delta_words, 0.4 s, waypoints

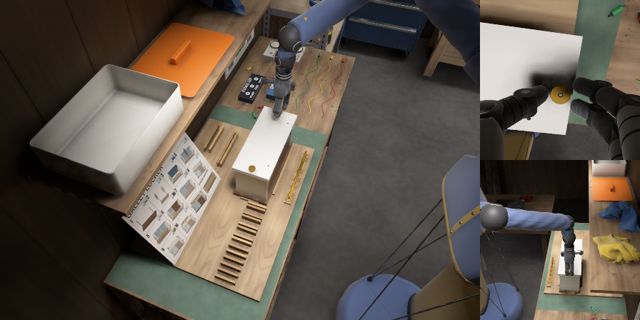R 160 1098 1113, 0 100 0, 32 0 95, 29, tips 0 -27 177, 15 25 178, -15 25 178. Base. Camera 1332, -1 79 61, 100 1 0

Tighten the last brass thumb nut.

R ccw 8 close 2t500502500i500498500m500499500 B500500500
